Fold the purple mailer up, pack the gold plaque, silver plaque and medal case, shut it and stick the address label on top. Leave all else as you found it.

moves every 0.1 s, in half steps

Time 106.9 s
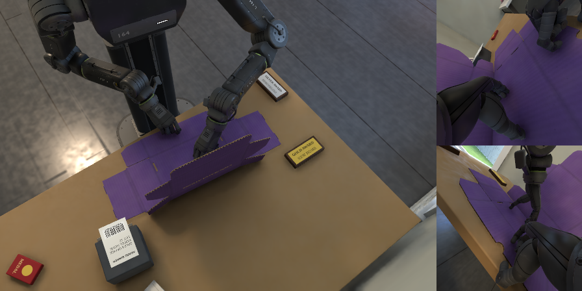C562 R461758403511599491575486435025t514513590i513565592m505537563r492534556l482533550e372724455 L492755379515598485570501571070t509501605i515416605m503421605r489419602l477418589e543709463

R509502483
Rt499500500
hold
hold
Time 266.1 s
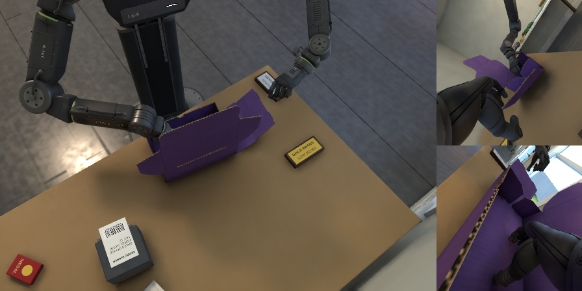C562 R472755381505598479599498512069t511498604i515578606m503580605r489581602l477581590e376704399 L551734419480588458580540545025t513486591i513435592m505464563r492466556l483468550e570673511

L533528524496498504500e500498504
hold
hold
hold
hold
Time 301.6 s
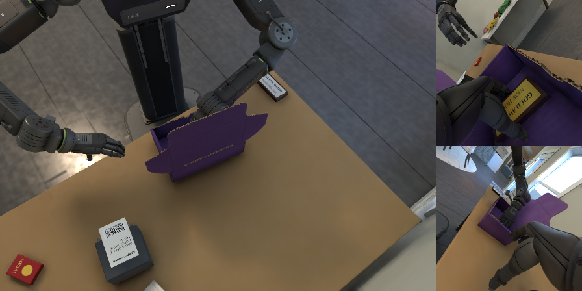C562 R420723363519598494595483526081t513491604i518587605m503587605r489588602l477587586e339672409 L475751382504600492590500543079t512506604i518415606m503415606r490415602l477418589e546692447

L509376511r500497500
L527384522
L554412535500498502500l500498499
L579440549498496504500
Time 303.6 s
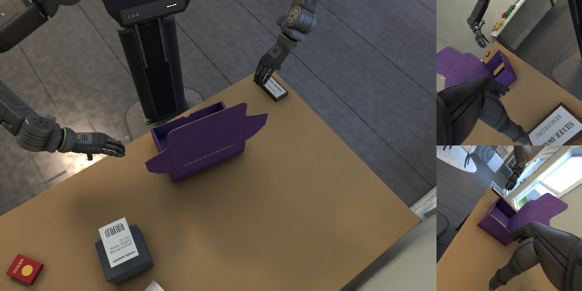C562 R421723364519598494595483526081t513491604i518587605m503587605r489588602l477587586e339673409 L544730443504599491583501556081t512508604i518413605m503413605r490412602l476414587e568652523

L543506553
hold
hold
hold
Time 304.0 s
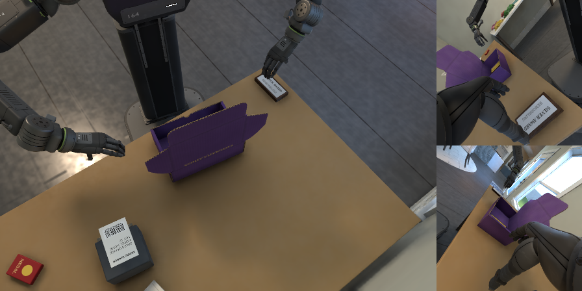C562 R421723364519598494595483526081t513491604i518587605m503587605r489588602l477587586e339672409 L550731449505600492582501557081t512508604i518413605m503413605r490412602l476414587e566650528

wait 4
L498500502
hold
hold
L500534498502498500500
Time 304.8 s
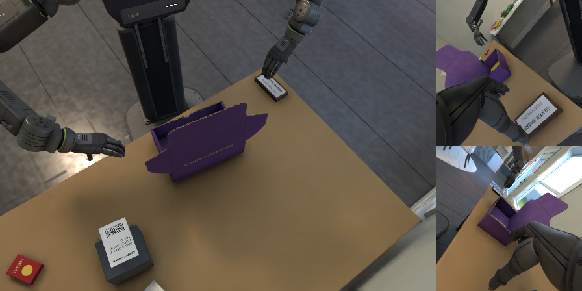C562 R421723364519598494595483526081t513491604i518587605m503587605r489588602l477587586e339672409 L549731449505600492582500557081t512508604i518413605m503413605r490412602l476414587e566650528

L502570496
L502598496
L502602498
L500582502500500498500
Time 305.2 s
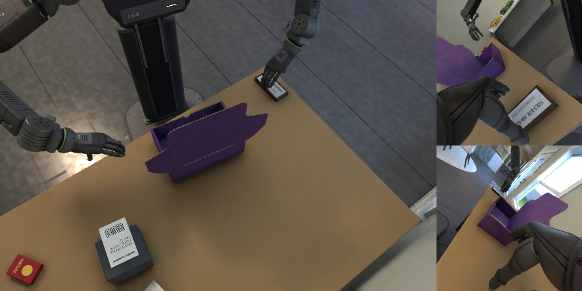C562 R421723363519598494595483526081t513491604i518587605m503587605r489588602l477587586e339672409 L550745448504600493582500558081t512508604i518413605m503413605r490412602l476414587e569656521

L498558504
L498542504
L498534502
L500522502
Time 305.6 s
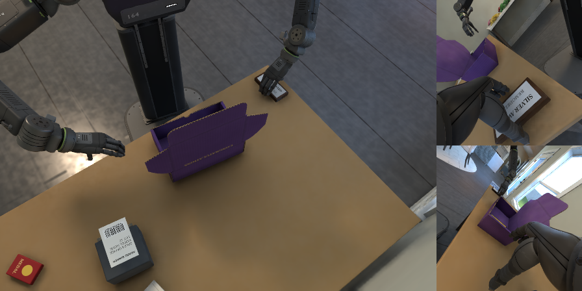C562 R421723364519598494595483526081t513491604i518587605m503587605r489588602l477587586e339672409 L550754449505600493582500558081t512508604i518413605m503413605r490412602l476414587e570660517

hold
hold
hold
Lt500495501i500502501m500502500r500503500l500502501
Lt500489501i500508501m500508500r500509500l500506503
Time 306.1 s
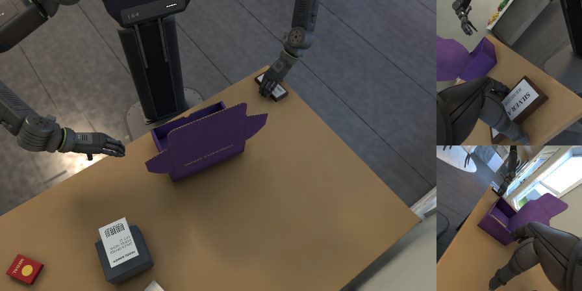C562 R421723364519598494595483526081t513491604i518587605m503587605r489588602l477587586e339672409 L550755449505600493582499558081t512508604i518413605m503413605r490412602l476414587e570660516

Lt500486500i500511500m500512500r500513500l500509504
Lt500489500i500510500m500512500r500513500
Lt500497500i500509500m500510500r500506500l501508502
Lt500499500i500504500m500505500r500504500l501506501
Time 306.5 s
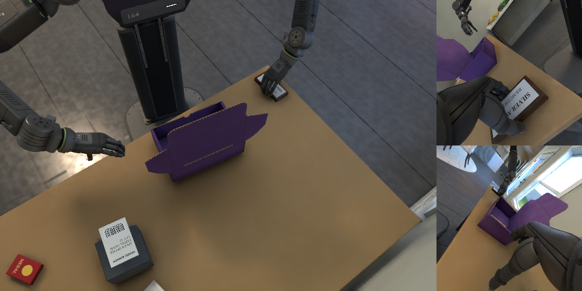C562 R421723364519598494595483526081t513491604i518587605m503587605r489588602l477587586e339672409 L550755449505600493582499558056t513495605i518426606m503426605r490427602l477424591e570660516

Lm500499500r500499500
Lt500493500i500500499m500501500r500501500l500503500
Lt501480498i500507500m500505499r500503500
Lt502468494i500515499m500510498r500504500
Lt502467493i500517499m500511498r500505500
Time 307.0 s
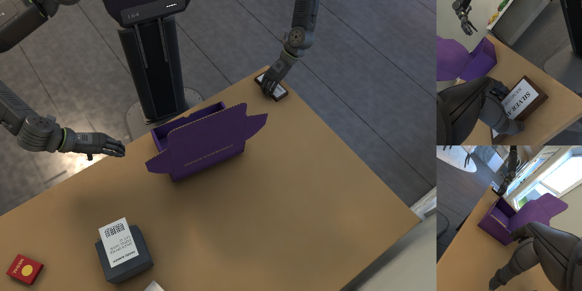C562 R421723364519598494595483526081t513491604i518587605m503587605r489588602l477587586e339672409 L550755449505600493582499558053t513493605i518427605m503427605r489427602l477430592e570660516

Lt501469493i500518498m500512498l500501500
Lt500474495i500515499l500502500
Lt500478497i500512500m500509499r500504500
Lt499483498i500509500m501508499r500502500
Lt499487499i500507500m501506499
Lt499490499i500506500
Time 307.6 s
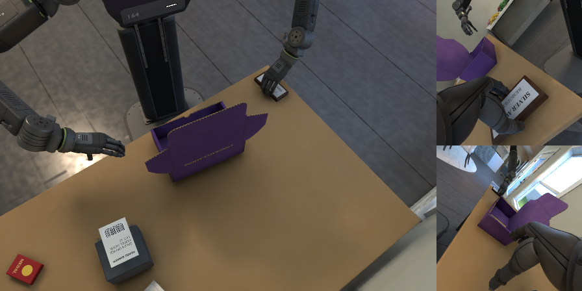C562 R421723364519598494595483526081t513491604i518587605m503587605r489588602l477587586e339672409 L550755449505600493582499558053t513493605i518427605m503427605r489428602l477432592e570660516

L500474502
L500430500t499485499i500508500m500507500
L491400481500502500500t499479497i500511499m500508499r501503500
L475400450500504500500
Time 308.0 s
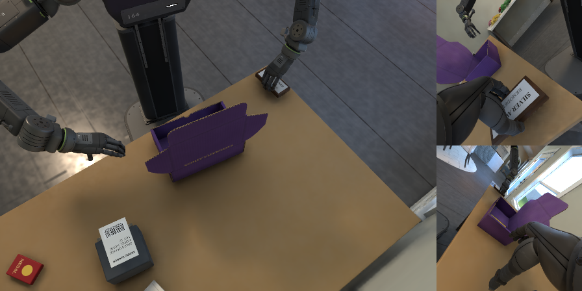C562 R421723363519598494595483526081t513491604i518587605m503587605r489588602l477587586e339672409 L550749449506600493582499558053t513494604i518428606m503428606r489428602l477432592e569656520

L461412419500506500500t500479498
L452422401500508502500t500480498i500509500m500507499
L450426395500510502500t500482498i500508500
L449426393500510500500t500483499m500506499r500502500
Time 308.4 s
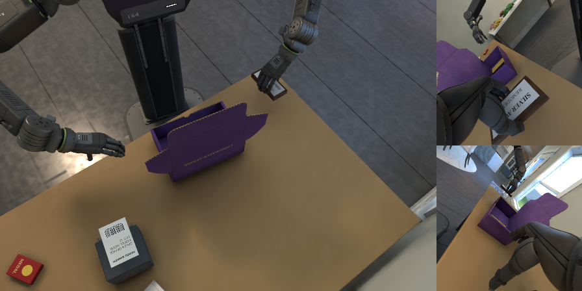C562 R421723363519598494595483526081t513491604i518587605m503587605r489588602l477587586e339672409 L544734435505600493584499554053t512494604i518428605m503428605r490428602l477432592e571659513

L438440400498508500500i499507500
L417464411498508500500
L397488421t501482498i500508500m500507499
L386500425498508500500t501479498i500510500m500508499r500503500
